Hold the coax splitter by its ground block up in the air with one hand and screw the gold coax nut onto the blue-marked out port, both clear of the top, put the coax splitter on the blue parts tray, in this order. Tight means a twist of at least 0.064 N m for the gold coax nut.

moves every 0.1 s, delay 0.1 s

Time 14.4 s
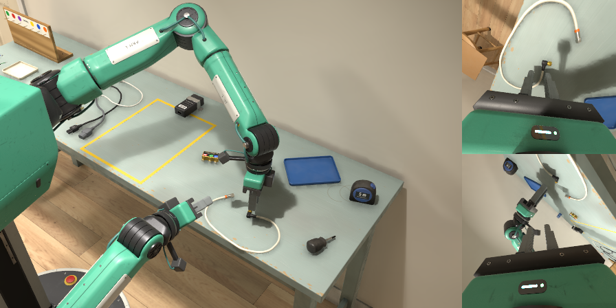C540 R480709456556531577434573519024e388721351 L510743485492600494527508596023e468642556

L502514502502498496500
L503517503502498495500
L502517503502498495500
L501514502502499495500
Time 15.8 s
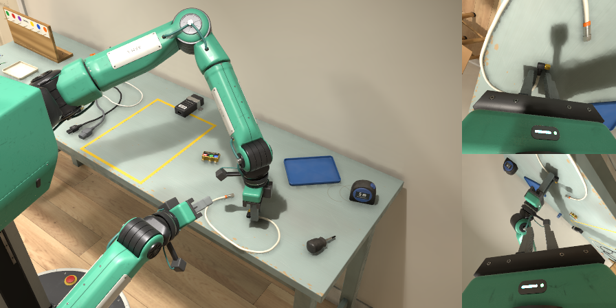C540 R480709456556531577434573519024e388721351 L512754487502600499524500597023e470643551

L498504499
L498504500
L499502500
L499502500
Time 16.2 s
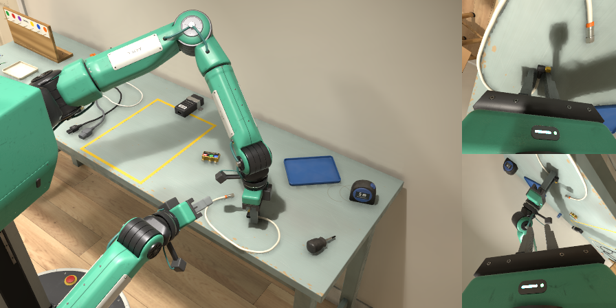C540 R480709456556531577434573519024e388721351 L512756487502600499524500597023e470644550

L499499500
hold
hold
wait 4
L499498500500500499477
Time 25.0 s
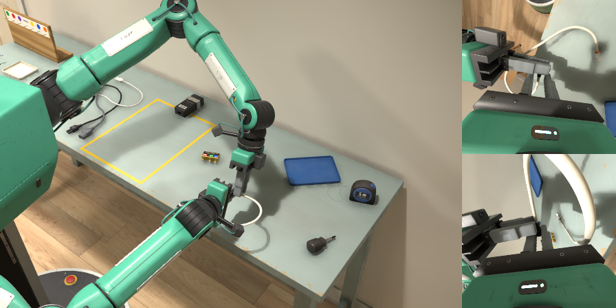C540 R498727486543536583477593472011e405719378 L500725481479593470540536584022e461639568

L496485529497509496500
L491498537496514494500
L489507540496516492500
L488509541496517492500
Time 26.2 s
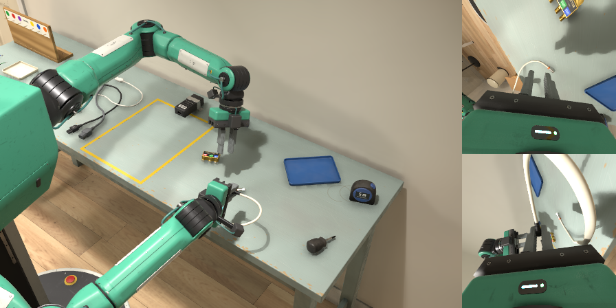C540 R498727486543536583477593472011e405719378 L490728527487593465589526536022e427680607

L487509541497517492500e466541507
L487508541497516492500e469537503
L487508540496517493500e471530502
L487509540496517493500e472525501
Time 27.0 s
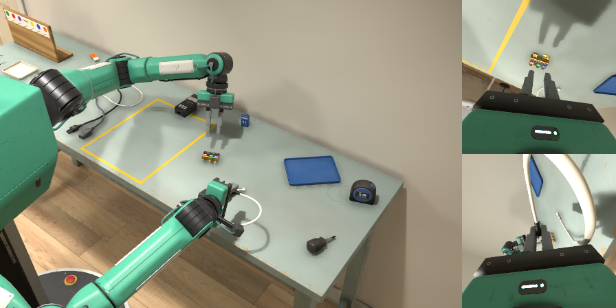C540 R498727486543536583477593472011e405719378 L480737561489590459599505486022e400710610

L494502517499507497500e493496503
hold
L499499501500501500500
hold
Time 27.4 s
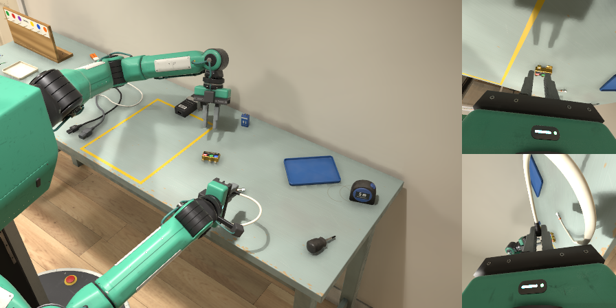C540 R498727486543536583477593472011e405719378 L477738569489590457597500475022e395709611

hold
hold
L498501496504500499500
L498505492508500497500
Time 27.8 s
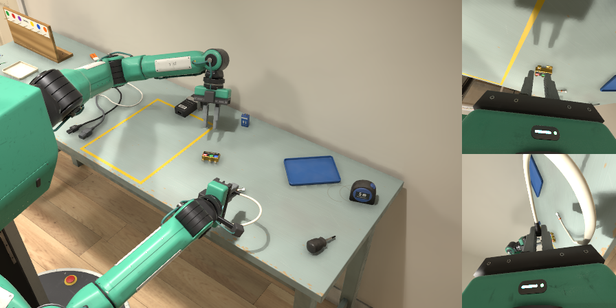C540 R498727486543536583477593472011e405719378 L477738569488590457597500475022e395709611

L497508488511499496500
L496509486514499496500
L496510486515499496500
L497511486515499496500
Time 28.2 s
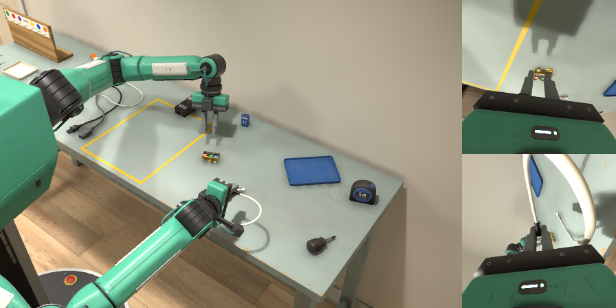C540 R498727486543536583477593472011e405719378 L476742564493596472597500475022e395707612

L497514487513500497500
L497516489511500497500
L497515494
L498511498502500499500
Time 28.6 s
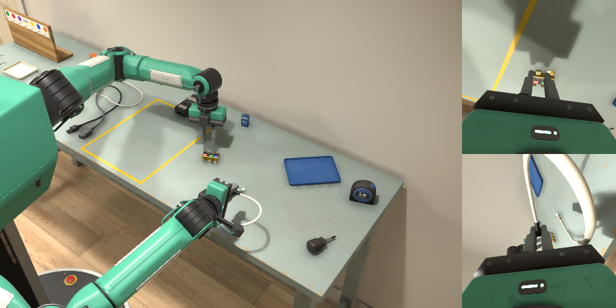C540 R498727486543536583477593472011e405719378 L476748559498600491597500476022e399703613

L499506500
hold
hold
hold
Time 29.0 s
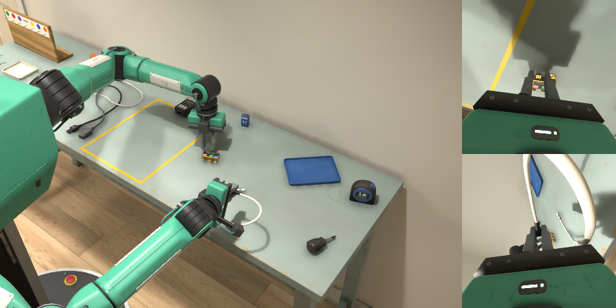C540 R498727486543536583477593472011e405719378 L476752559498600493597500476022e399702613

hold
hold
hold
hold
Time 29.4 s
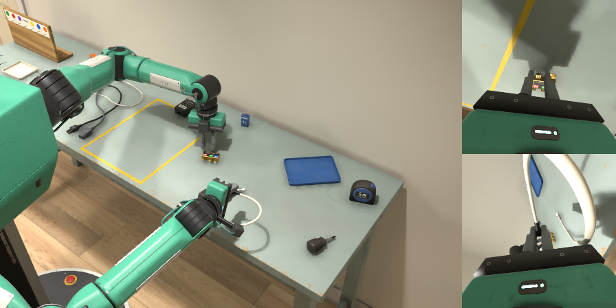C540 R498727486543536583477593472011e405719378 L476752559498600493597500476022e399703613

hold
hold
L499501500500499500500
L499503500
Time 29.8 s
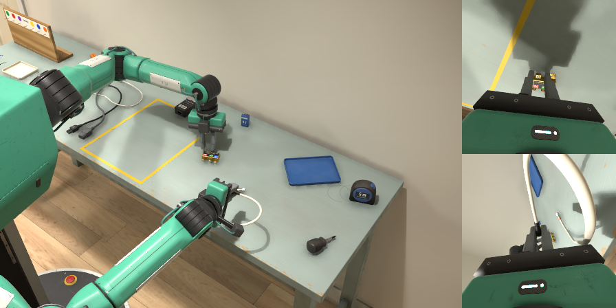C540 R498727486543536583477593472011e405719378 L476752559498600493597500476022e399703613

L499504500
L499504499
L498504498
L498504498
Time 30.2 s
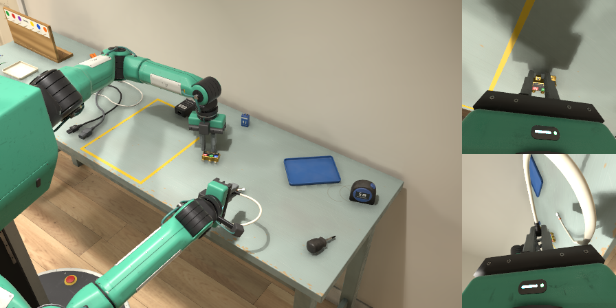C540 R498727486543536583477593472011e405719378 L476754559498600493597500477022e399703613

L499503498
L499502499
L499502499
L498503500
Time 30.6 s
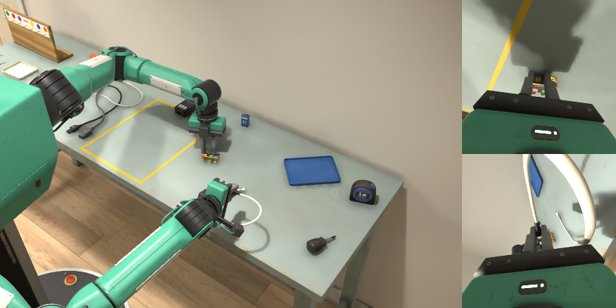C540 R498727486543536583477593472011e405719378 L476756558498600493597500477022e399703613

L499503500
L499499500
hold
hold
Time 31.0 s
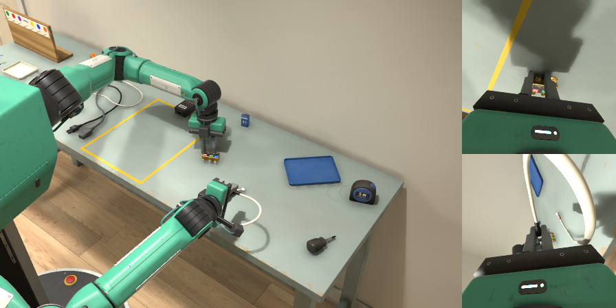C540 R498727486543536583477593472011e405719378 L476756558498600493597500477022e399703613

hold
hold
hold
L498498500
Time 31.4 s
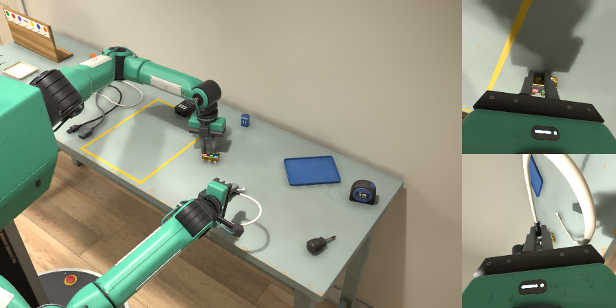C540 R498727486543536583477593472011e405719378 L476756558498600493597500477022e399703613

L498498500500500500478
hold
L499498499
hold
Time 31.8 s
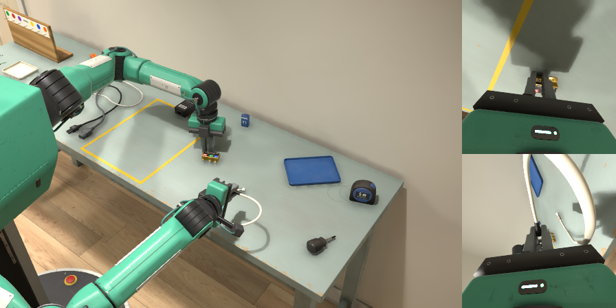C540 R498727486543536583477593472011e405719378 L475756558498600493597500477011e399703613

hold
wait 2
L499497500
R498499500499499497500 L499492500
R498499500497497494500 L499484500
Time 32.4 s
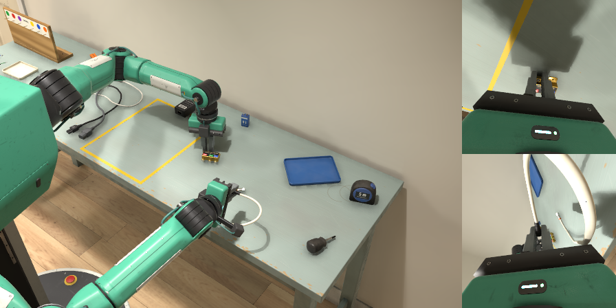C540 R498727486543536583477593472011e405719378 L475755558498600493597500477011e399703613

R498499500496496492500 L500473498
R498498500495496491500 L501465494
R498499500495496491500 L506468481497502502500
R498499500495495491500 L512476467494504503500
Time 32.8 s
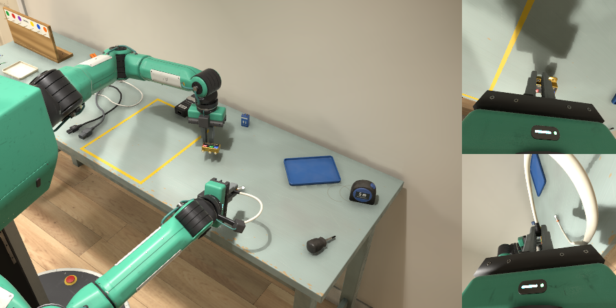C540 R497727486543536583490593465011e405719378 L476744556498600492597500476011e401702613

R499499500495495491500 L517485458492505504500
R499499500495495490500 L518491453491506504500
R498499500496496490500 L518493451491506504500
R498499500496496491500 L518493451491506504500
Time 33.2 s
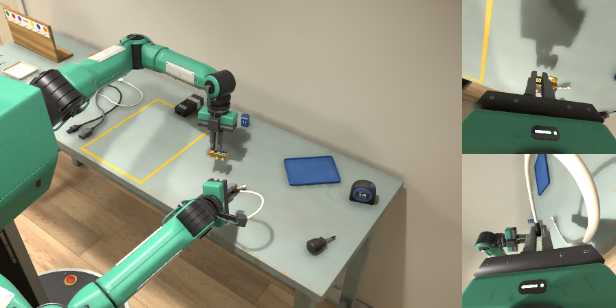C540 R497727486542536584506591458011e406718379 L484739538491598482595503468011e417690611

R498499499495495491500 L518493452490506504500
R498498500495495491500 L518493452490505504500e544444471
R498499500495496491500 L517494455491505503500
R497499500495496491500 L514495459492505503500
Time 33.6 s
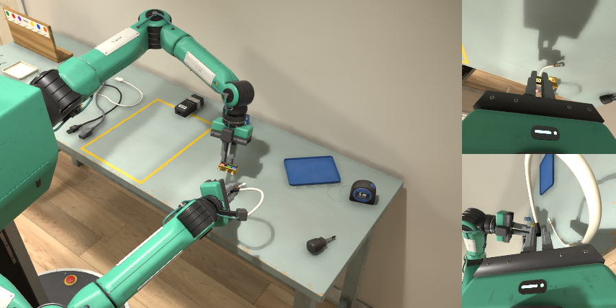C540 R497727486541536584520586453011e406719379 L492736518482594471592505460011e436666601

R498499500496496491500 L511495469494504502500
R498498500497496493500 L507496479495502501500
R498499500498498496500 L502498490
L500498497499500500500
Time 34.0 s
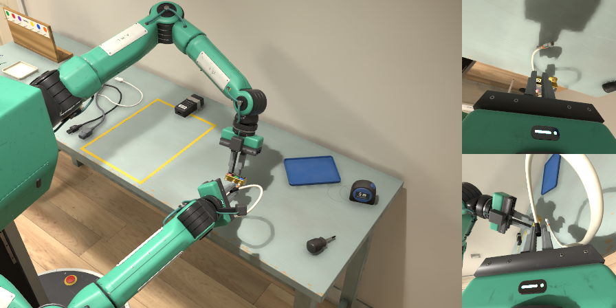C540 R497727486540536584533580450011e406719379 L496735507477591465589505456011e447656591

hold
hold
hold
L498499500
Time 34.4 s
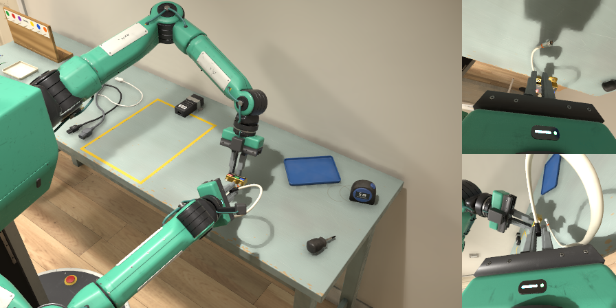C540 R497727486540536584533580450011e406719379 L497735507477591464589505455011e448655590

hold
hold
R500499502501500500500
R503501506502500500500
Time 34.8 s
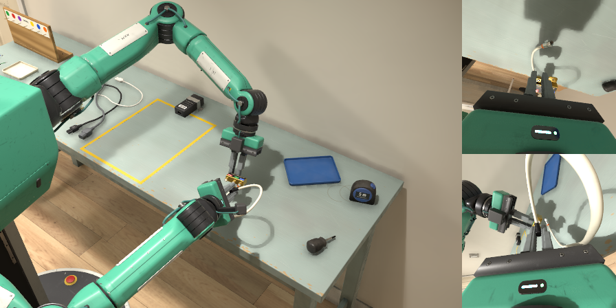C540 R497727487540536584533580450011e406719379 L496735507477591464589505455011e448655590

R504502508503500501500
R503501507503500501500
R502500504
R501499502501500500500
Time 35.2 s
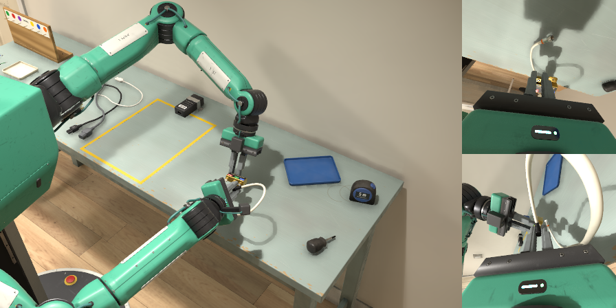C540 R499728490540533586532582453011e406720383 L496735507477591464589505455011e448655590

hold
hold
hold
hold
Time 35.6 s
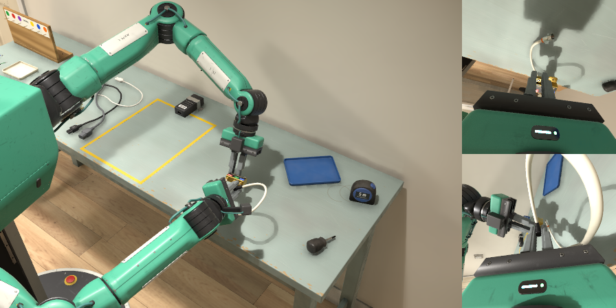C540 R500728490540533586532583454011e406721384 L496735507477591464589505455011e448655590

hold
hold
R498498500
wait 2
R499499500
R499500501500501499500
R499500503
R499500503
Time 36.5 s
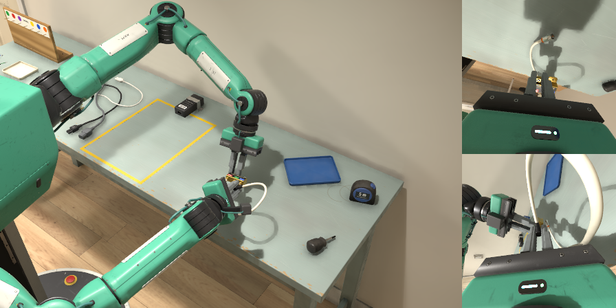C540 R500728490540533585532582453011e406721384 L496735507477591464589505455011e448655590

R500500503
R500500502
R500500502
R500500502
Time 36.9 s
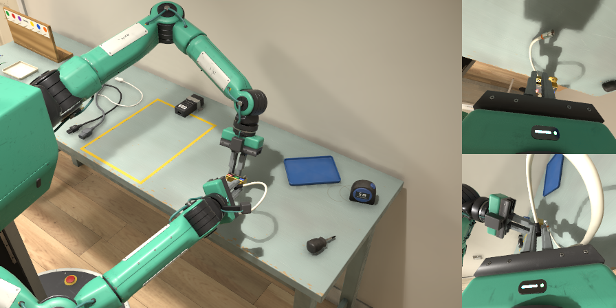C540 R500729492541533585532582453011e407721385 L496735507477591465589505455011e448655590

R499499502501500502500
R498498501503501505500
R498498501505503509500
R498498501506505512500
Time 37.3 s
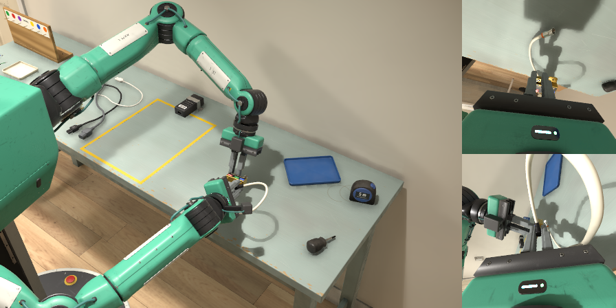C540 R500729492540533585528584454011e407721386 L496735507477591464590505456011e448655590

R498498500507505514500
R498498500508505515500
R498498501508506515500
R498498501507505514500
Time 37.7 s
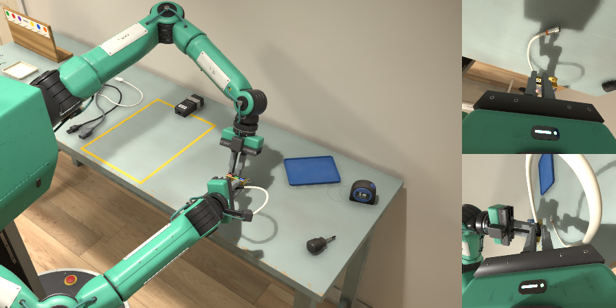C540 R500729492541533585507592461011e407720386 L496735507477591465590505456011e448655590

R498498501505503509500
R498498500
R497497498
R497497497
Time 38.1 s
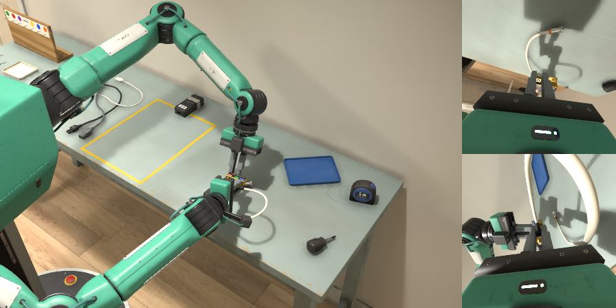C540 R500729492541533585492594467011e407720386 L496735507477591465589505456011e448655590

R497497497
hold
L500500501500500500500
hold
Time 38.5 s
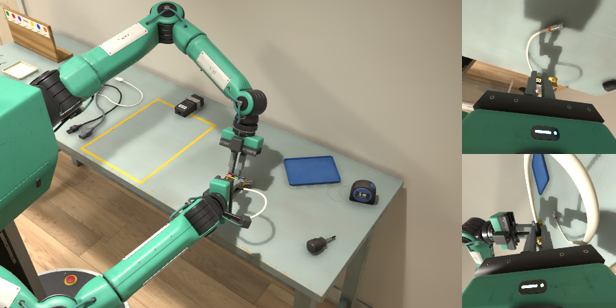C540 R500729492541533585492594467011e407720385 L496735506477591464589505455011e448655590

hold
hold
R499497499501499500510 L499499501
R501497500501499500495
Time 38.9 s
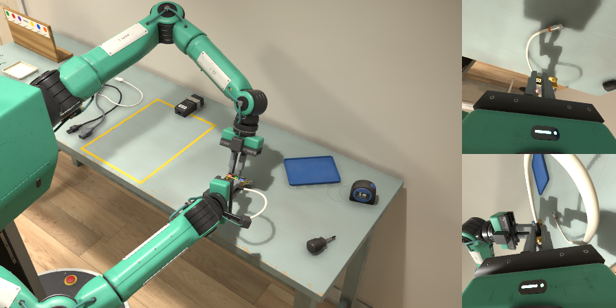C540 R500729492541533585492594467011e407720385 L496735506477590464589505455011e448655590

R500498499501499500492
R499499499502501503479
R499499500509507519500
R499498500517513535500
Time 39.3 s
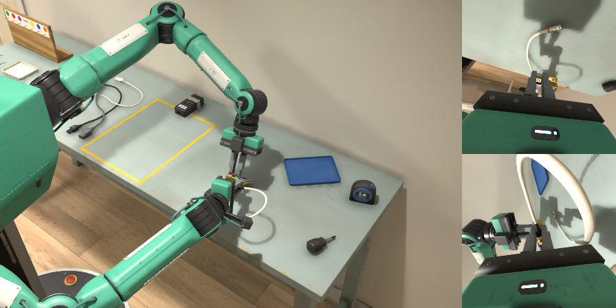C540 R501729492540533585487595470011e407720386 L497735507477591465589505455011e448655590

R498498500521516542500
R498498500520516541510
R498498500513510526506
hold
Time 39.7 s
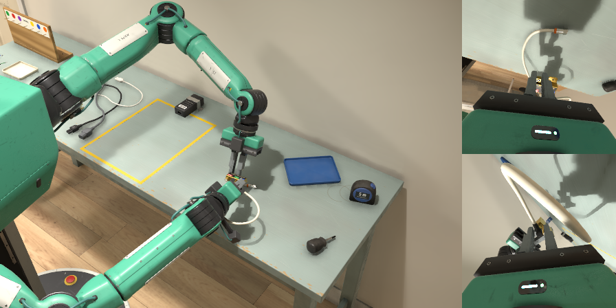C540 R501729492540533585433574503021e408718385 L496735507477591464589505455011e448655590

hold
hold
hold
hold
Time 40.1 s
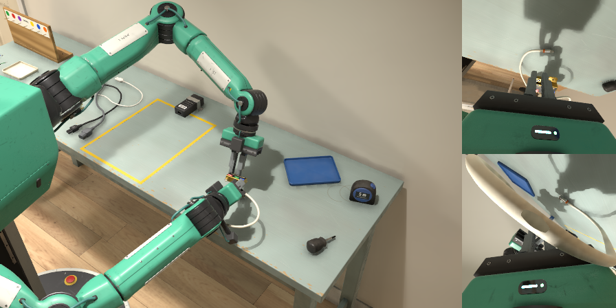C540 R501729492540533585431572505017e408718385 L496735507477591464589505455011e448655590

hold
hold
hold
hold
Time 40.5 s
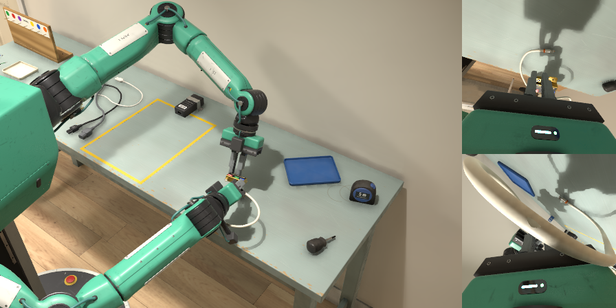C540 R501729492540533586431572505017e408718385 L496735507477591464589505455011e448655590

hold
hold
hold
hold
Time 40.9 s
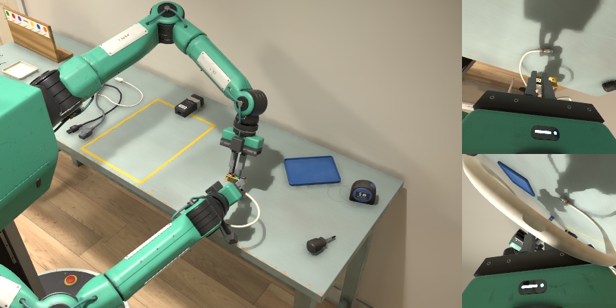C540 R501729492540533586431572505017e408718385 L496735507477591464589505455011e448655590

hold
hold
hold
hold
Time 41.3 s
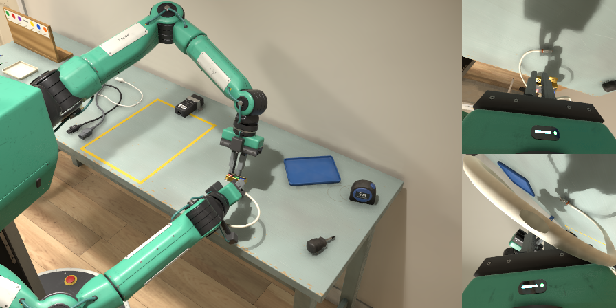C540 R501729492540533586431572505017e408718385 L496735507477591464589505455011e448655590

hold
hold
hold
hold
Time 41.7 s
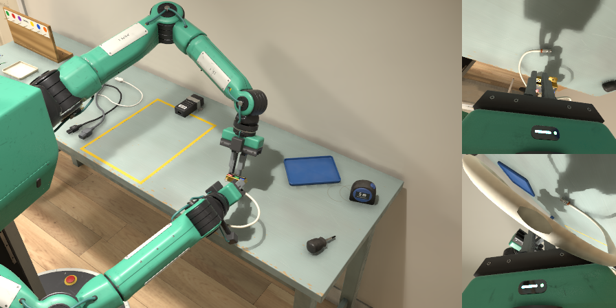C540 R501729492540533586431572505017e408718385 L496735507477591464589505455011e448655590

hold
hold
hold
hold
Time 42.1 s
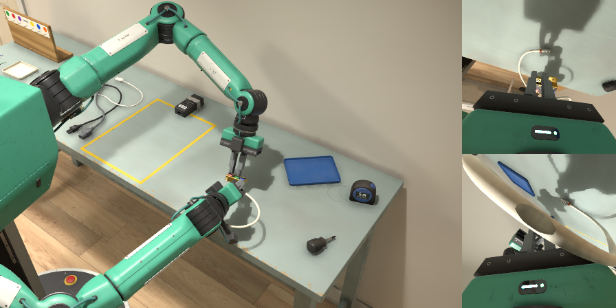C540 R501729492540533586431572505017e408718385 L496735507477591464589505455011e448655590

hold
hold
hold
hold
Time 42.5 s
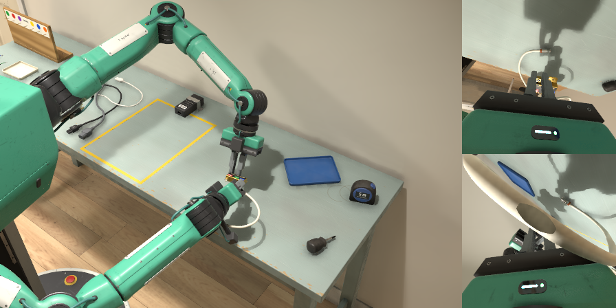C540 R501729492540533586431572505017e408718385 L496735507477591464589505455011e448655590

hold
hold
hold
hold
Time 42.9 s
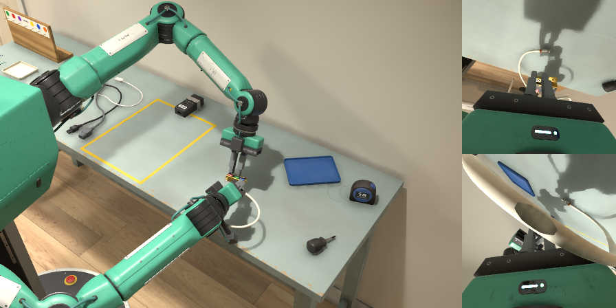C540 R501729492540533586431572505017e408718385 L496735507477591464589505455011e448655590

hold
hold
hold
hold
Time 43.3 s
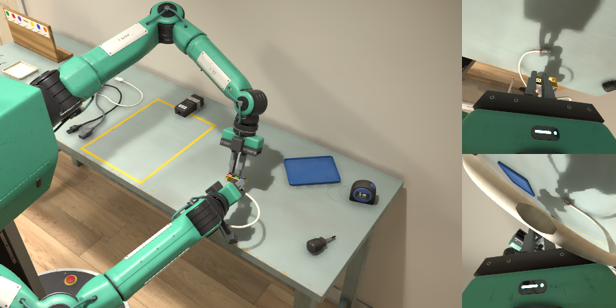C540 R501729492540533586431572505017e408718385 L496735507477591464589505455011e448655590

hold
hold
R499499499500500501500
R499500499498499498500
